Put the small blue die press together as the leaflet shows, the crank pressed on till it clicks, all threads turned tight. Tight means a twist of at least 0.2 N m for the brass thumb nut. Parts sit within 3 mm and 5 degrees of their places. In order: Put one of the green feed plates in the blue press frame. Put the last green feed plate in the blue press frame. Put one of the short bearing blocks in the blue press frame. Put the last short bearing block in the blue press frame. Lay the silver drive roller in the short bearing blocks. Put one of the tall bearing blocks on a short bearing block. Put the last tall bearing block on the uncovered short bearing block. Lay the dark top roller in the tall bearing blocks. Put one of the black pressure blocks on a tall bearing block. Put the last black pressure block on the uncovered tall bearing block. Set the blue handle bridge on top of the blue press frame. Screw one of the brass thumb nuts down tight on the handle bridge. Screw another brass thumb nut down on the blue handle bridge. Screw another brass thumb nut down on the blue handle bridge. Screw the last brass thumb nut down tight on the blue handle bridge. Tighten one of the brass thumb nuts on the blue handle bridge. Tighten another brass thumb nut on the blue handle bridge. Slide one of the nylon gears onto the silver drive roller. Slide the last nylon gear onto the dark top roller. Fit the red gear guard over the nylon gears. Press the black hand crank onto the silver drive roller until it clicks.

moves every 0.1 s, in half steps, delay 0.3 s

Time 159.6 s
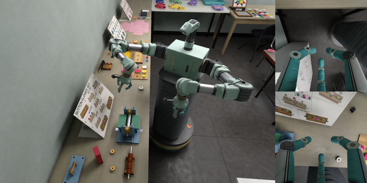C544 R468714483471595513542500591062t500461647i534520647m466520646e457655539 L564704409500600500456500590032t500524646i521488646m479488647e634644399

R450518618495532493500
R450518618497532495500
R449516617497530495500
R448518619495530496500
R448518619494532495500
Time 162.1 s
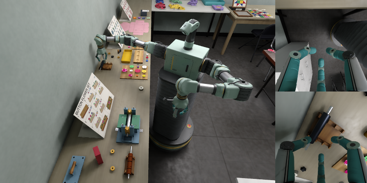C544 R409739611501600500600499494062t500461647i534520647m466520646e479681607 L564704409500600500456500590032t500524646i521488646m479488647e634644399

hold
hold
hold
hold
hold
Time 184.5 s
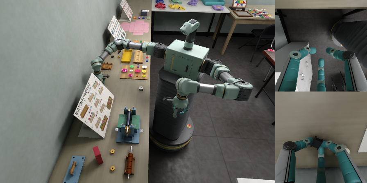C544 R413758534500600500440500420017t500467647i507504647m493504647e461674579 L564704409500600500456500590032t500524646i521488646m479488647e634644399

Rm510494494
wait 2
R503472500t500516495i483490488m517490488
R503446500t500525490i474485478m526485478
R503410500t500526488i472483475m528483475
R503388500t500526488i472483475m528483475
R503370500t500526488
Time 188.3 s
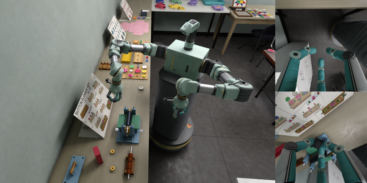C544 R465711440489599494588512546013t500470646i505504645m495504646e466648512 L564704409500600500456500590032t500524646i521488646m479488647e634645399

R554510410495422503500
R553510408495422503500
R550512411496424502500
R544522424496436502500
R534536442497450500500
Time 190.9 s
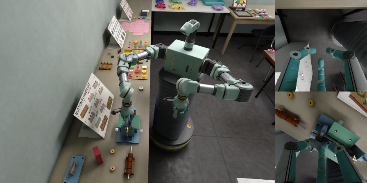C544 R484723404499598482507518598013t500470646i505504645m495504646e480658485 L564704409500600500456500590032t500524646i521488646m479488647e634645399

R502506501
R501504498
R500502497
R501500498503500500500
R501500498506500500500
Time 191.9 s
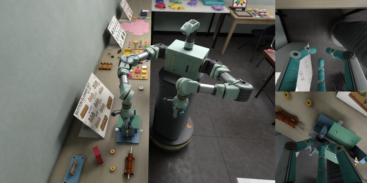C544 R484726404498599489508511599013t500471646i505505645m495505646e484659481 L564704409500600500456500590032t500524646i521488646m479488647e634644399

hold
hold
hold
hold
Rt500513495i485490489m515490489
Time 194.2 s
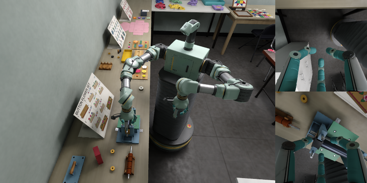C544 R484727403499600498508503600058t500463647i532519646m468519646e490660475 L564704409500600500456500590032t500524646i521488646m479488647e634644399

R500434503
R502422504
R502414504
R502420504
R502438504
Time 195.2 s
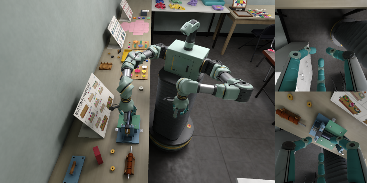C544 R484705403499600497508503600058t500463647i532519646m468519646e494648475 L565704409500600500456500590032t500524646i521488646m479488647e634644399

hold
hold
R500498506
R502498507
hold
R502498507
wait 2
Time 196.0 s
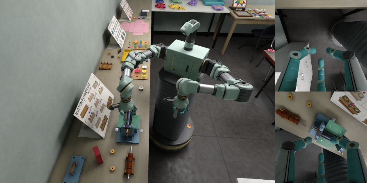C544 R484704403499600498508503600058t500463647i532519646m468519646e494648475 L564704409500600500456500590032t500524646i521488646m479488647e634644399

hold
B497498496
B488491485
B475482469
B463475455
B456470445
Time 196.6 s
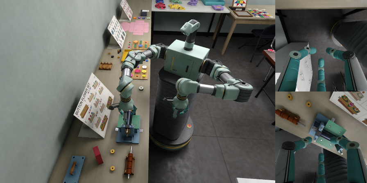C544 R482705406499600498510502599058t500463647i532519646m468519646e493647480 L563705410500600501458499591032t500524646i521488646m479488647e632644401

B453468442
R506500505 B455469444
B461473452
B472481465
R505502488 B485490481
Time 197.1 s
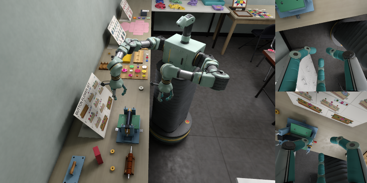C544 R462704460498600497529503596058t500463647i532519646m468519646e486647528 L542704449500600499476501597032t500524646i521488646m479488647e609644423

hold
hold
hold
hold
hold
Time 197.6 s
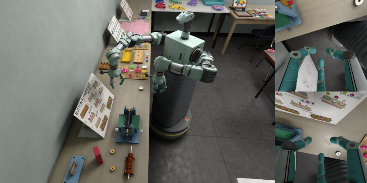C544 R459705477498600498535502594058t500463647i532519646m468519646e488648543 L537705460500600500482500598032t500524646i521488646m479488647e602645432

hold
hold
hold
hold
hold
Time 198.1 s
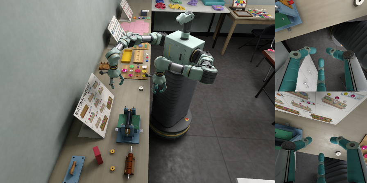C544 R459704478498600498535503594058t500463647i532519646m468519646e487647544 L537704461500600500482500598032t500524646i521488646m479488647e602644432

hold
R503494508t500499499
R503480515500502500500t500498499i502501500m498501500
R498470530500506500500
R492480564500514500500
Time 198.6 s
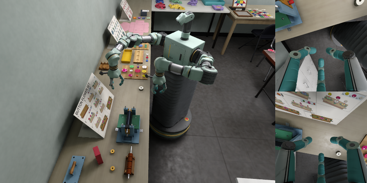C544 R459704477498600498535502594058t500463647i532519646m468519646e487647544 L537704460500600500482500598032t500524646i521488646m479488647e602644432

R489502599500522500500
R483520623500528500500
R483528633500530497500
R481528635500530497500
R483528633501530498500
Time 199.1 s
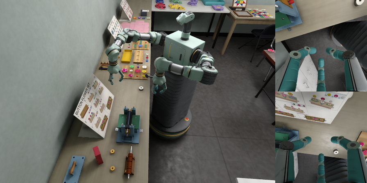C544 R456703491497600498546503589062t500461646i534520646m466520646e479643561 L537704460500600500482500598032t500524646i521488646m479488647e602645432

R483526630501530498500
R484526629501528498500
R483526630500528500500
R483528630500530500500
R483528630501530498500
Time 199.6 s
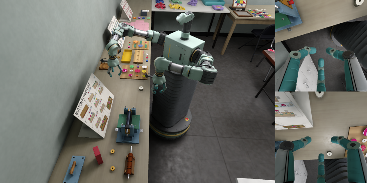C544 R452710521498600499565502576062t500461646i534520646m466520646e470646590 L537704461500600500482500598032t500524646i521488646m479488647e602645432

R483528630501530498500
R483528630501530498500
R484526629501530498500
R484526629503530500500
R484526629503528500500
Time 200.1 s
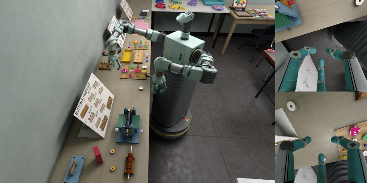C544 R447717550498600499581502559062t500461646i534520646m466520646e471652618 L537704461500600500482500598032t500524646i521488646m479488647e602645432

R484526629500528500500
R484526629500530500500
R484528629500530500500
R484526629501530498500
R484526629501530498500
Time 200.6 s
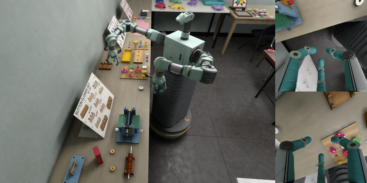C544 R443722576499600499591501542062t500461646i534520646m466520646e476658636 L537704461500600500482500598032t500524646i521488646m479488647e602645432

R482526627503530500500
R484528629502528501500
R484526629502528501500
R484526629500530500500
R483526630501530498500
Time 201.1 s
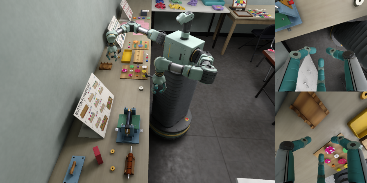C544 R438730608499600500599501517062t500461646i534520646m466520646e489670658 L537704461500600500482500598032t500524646i521488646m479488647e602645432

R483526630501530498500
R484526629502530501500e527526521
R482526627502530501500e522522517
R484526626502528501500e515518510
R486530617500526500500
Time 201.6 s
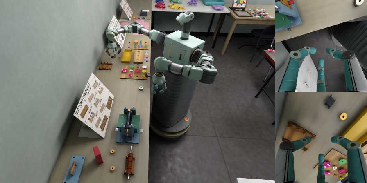C544 R434736634500600500600500496062t500461646i534520646m466520646e496675665 L537704461500600500482500598032t500524646i521488646m479488647e602645432

R489534601502522501500
R493536566502516501500
R498532533
R501520508
hold
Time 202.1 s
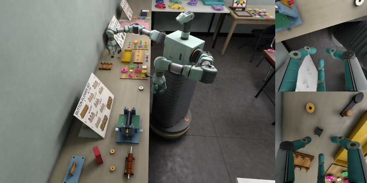C544 R430745661500600499597500475062t500461646i534520646m466520646e500679668 L537704461500600500482500598032t500524646i521488646m479488647e602645432

hold
R504494498500500500500
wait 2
R503496500
hold
Rt500499500i494496502m506496502
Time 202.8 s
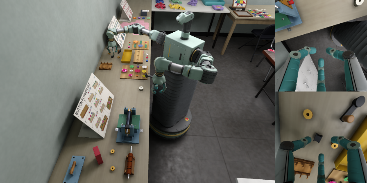C544 R429748662500600500597500474062t500461646i534520646m466520646e499679668 L537704461500600500482500598032t500524646i521488646m479488647e602645432

hold
Ri493496502m507496502
Ri491495500m509495500
Ri490494499m510494499
Ri489494498m511494498
Ri492495499m509495499
Ri495497499
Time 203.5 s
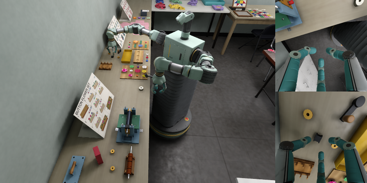C544 R429748662500600500597500474049t500460646i525514648m475515648e499679667 L537704461500600500482500598032t500524646i521488646m479488647e602645432

hold
hold
hold
hold
hold
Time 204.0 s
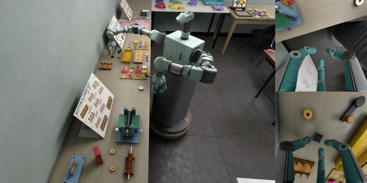C544 R429748662500600500597500474034t500460646i515509647m485509647e499679667 L537704461500600500482500598032t500524646i521488646m479488647e602645432

R504494495
hold
R504494495
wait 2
R503498500500498500500
R504516498500492500500
R504534495500486500500e488488492
R507546495500486500500e485486490
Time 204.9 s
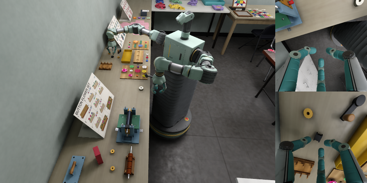C544 R429747662500600500597500474034t500460646i515509647m485509647e499679667 L537704461500600500482500598032t500524646i521488646m479488647e602645432

R505546497
R504536498
R503524500
hold
hold
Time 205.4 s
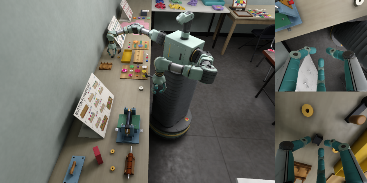C544 R430756661500600500598500482033t500460646i515509647m485509647e497677666 L537704461500600500482500598032t500524646i521488646m479488647e602645432

R504496498
hold
hold
Rt500503501i496498500m504497500
Rt500504501m505497500
Rt500504500i495497500m505497499
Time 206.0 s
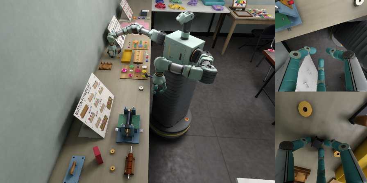C544 R430759661500600500598500482033t500460646i515509647m485509647e497677665 L537704461500600500482500598032t500524646i521488646m479488647e602645432

Rt500506500i495497500m506497500
Rt500506500i495497500m505497500
Rt500505500i495497500m505497500
Rt500500499i495497499m501499499
Rt500503499i498498498m503498498
Rt500507498i494496496m507495495
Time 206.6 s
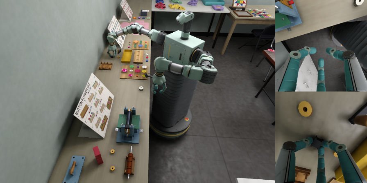C544 R430759661500600500598500482019t500467647i509505647m492505648e497677665 L537704461500600500482500598032t500524646i521488646m479488647e602645432

Rt500511497i491494494m511493493
Rt500511497i490493494m512492493
hold
hold
R503478500m510493493
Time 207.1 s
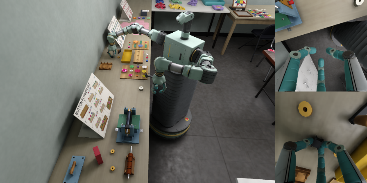C544 R430759661500600500598500482015t500468647i507504646m494504646e497677665 L537704461500600500482500598032t500524646i521488646m479488647e602645432

R503458500
R503436500
R504426501i489494493
R504414498
R504412498
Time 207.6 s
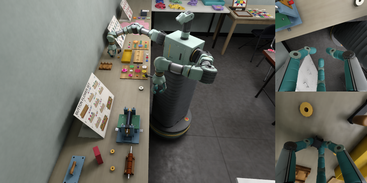C544 R429755661500600500598500482015t500468647i507504646m495504646e498677667 L537704461500600500482500598032t500524646i521488646m479488647e602645432

R504426498
R503448500
R503472500
R503486500m509492494
hold
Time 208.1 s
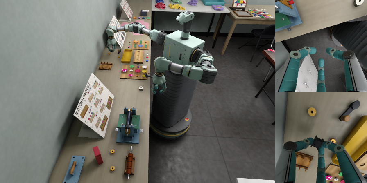C544 R430738661500600500598500482014t500468647i507504646m495504646e500676668 L537704461500600500482500598032t500524646i521488646m479488647e602645432

hold
Rm511493493
hold
B500503497
B501508492
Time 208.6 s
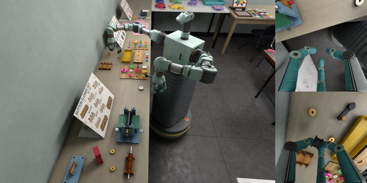C544 R430736661500600500598500482014t500468647i506504646m494504646e500676668 L537704461500600500482500598032t500524646i521488646m479488647e602645432

B502514486
R505492497 B503520481
B504527475
B506532469
B507537464
B507542459
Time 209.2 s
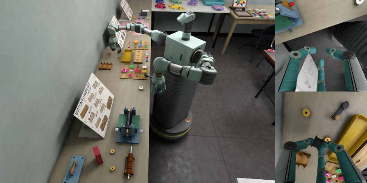C544 R438736663500600500597500477014t500468647i506504646m494504646e511676667 L536704458500600500487500599032t500524646i521488646m479488647e599645425

B508547455
B510552450
B511556446
B511560442
B512563439
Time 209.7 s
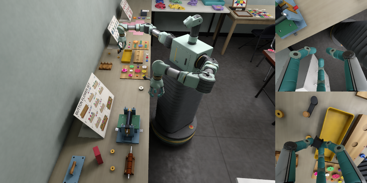C544 R462736666500600500594500465014t500468647i506504646m494504646e532676661 L532704451500600500499500600032t500524646i521488646m479488647e591645411

B513566436
B514568433
B514570431
B515572429
B515574429
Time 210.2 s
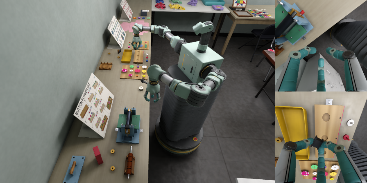C544 R502736664500600500584500446014t500468647i506504646m494504646e570676644 L525704438500600500521500598032t500524646i521488646m479488647e574645387

B515574428
B515574428
B516574428
B515573428
B515572429
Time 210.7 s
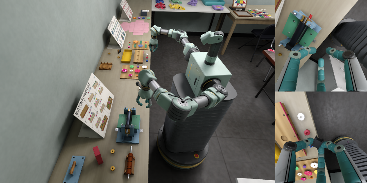C544 R553735649500600500565500424014t500468647i506504646m494504646e616676607 L511704426500600500548500588032t500524646i521488646m479488647e540645361

B514570432
B514568434
B513565437
B512562439
B511559443
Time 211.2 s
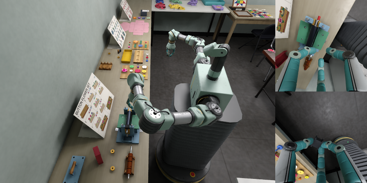C544 R594736623500600500543500410014t500468647i506504646m494504646e643676567 L495704419500600500569500573032t500524646i521488646m479488647e507645349

B510555447
B509551451
B508546455
L501498498 B507541460
B506535465
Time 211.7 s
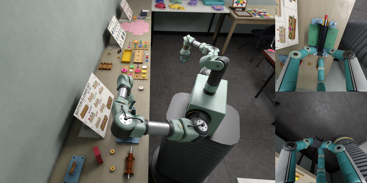C544 R621736595500600500523500403014t500468647i506504646m494504646e657676531 L482704416500600500583500556032t500524646i521488646m479488647e479645345

B506530471
B505525476
B503519482
B501513487
B501507493
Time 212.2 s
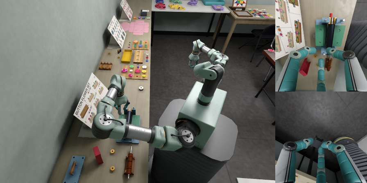C544 R635736575500600500510500401014t500468647i506504646m494504646e662676508 L473704415500600500589500545032t500524646i521488646m479488647e462645346

hold
hold
hold
hold
hold
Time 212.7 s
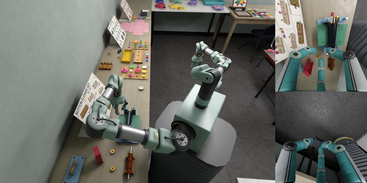C544 R638736569500600500507500400014t500468647i506504646m494504646e662676503 L471704416500600500591500542032t500524646i521488646m479488647e459645346

hold
hold
hold
hold
hold
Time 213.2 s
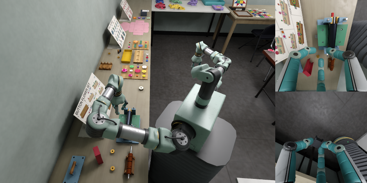C544 R638736569500600500507500400014t500468647i506504646m494504646e663676503 L471704416500600500591500542032t500524646i521488646m479488647e459645346

hold
R495476490t500513496i487492491m514491490 L496480486
R484458481t500521492i478487483m523486482 L489466472
R457456458t500527488i472484475m529482474 L473470440
R433466434503502500500 L458492408
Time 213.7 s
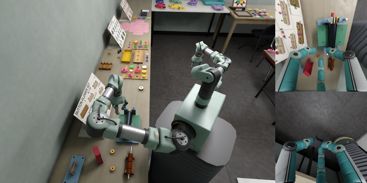C544 R638736570500600500507500400014t500468647i506504646m494504646e663676503 L471704416500600500591500542032t500524646i521488646m479488647e459645346

R412476416i472484475 L446510385
R404478409503504500500m528483474 L444516378
R403482411503502500500e497508500 L446514385
R404484412502502501500 L451512397
R404482412503502503500 L465508422
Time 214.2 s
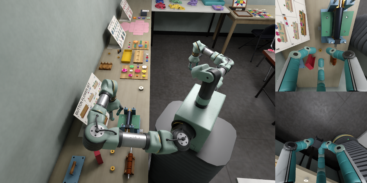C544 R623728556500600502506502400012t500470646i506504645m496504646e667677500 L462702396500600500591500542032t500524646i521488646m479488647e460645326

R404482412 L476506445
R403482411502502501500 L486502470
R403482411502502501500 L495500485
R403482411503504500500
R404482409
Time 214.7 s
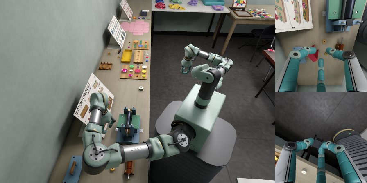C544 R604725539500600505504505400012t500470646i506504645m496504646e665677501 L454704381500600500591500542032t500524646i521488646m479488647e463648311

R406482410502502501500
R406482410502502501500
R404482412503502503500e405450542
R403482411e392448542
R404480412502504501500 L501498498
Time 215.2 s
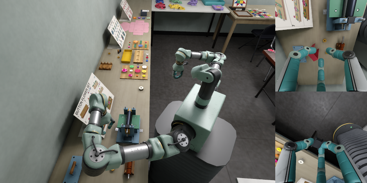C544 R580721517500600507502507400012t500470646i506504645m496504646e650669511 L454704380500600500591500542032t500524646i521488646m479488647e464648310

R404482409503504500500
R404482409
R403482411502502501500
R404482412502502501500
R404482412502502501500
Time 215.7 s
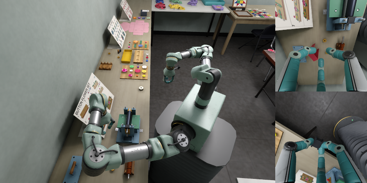C544 R558718498501600510500510400012t500470646i506504645m496504646e622658519 L454704380500600500591500542032t500524646i521488646m479488647e464648310

R406482410503502503500
R404482412503504503500
R406482410e355480459
R404482412503502500500e359480449
R404482412503502500500e367478440
